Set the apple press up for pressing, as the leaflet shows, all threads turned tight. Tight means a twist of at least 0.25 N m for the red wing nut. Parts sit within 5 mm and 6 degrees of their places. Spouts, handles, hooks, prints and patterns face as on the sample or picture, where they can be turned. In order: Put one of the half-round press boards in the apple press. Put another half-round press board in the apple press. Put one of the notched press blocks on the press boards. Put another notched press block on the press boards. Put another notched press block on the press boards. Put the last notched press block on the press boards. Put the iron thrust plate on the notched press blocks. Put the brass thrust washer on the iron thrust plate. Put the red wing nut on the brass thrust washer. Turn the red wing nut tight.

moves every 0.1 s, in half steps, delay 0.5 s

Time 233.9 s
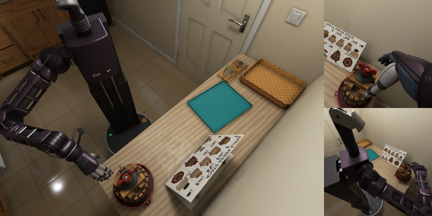C558 R435673297536593508568480429081t513489603i518589604m503590605r489590602l476588586e340643332

hold
hold
hold
hold
hold
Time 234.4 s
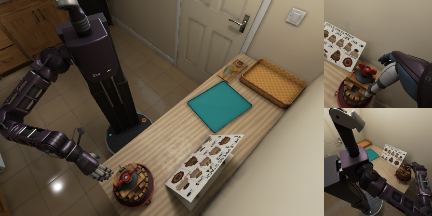C558 R435673297536593508568480429081t513490603i518589604m503590605r489590602l476588586e340643332

hold
hold
hold
hold
hold
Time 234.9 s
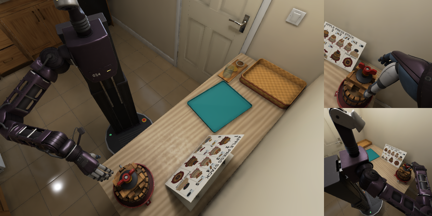C558 R435673297536593508568480429081t513490603i518589604m503590605r489590602l476588586e340643332

done
